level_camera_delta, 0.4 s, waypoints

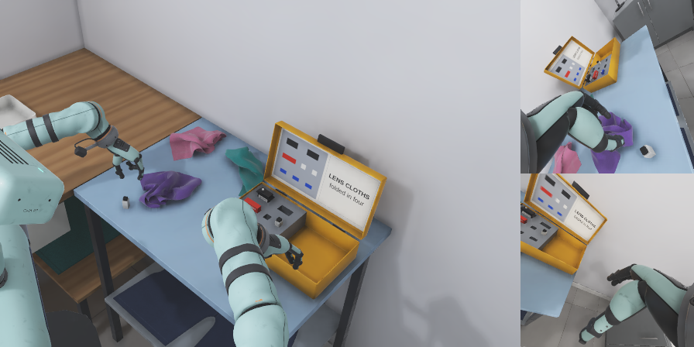R 67 827 676, 0 100 0, 90 0 44, 81, tips 13 -10 103, 18 89 104, 3 90 105. L -295 984 1109, 1 100 0, -100 1 6, 21, tips 13 -15 104, 13 -63 105, 5 -36 62. Base. Camera 1910, 4 65 76, 100 -6 0

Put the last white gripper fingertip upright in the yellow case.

R500500500500500500500 L475541507499506501500t500500500m500500500 B500500500
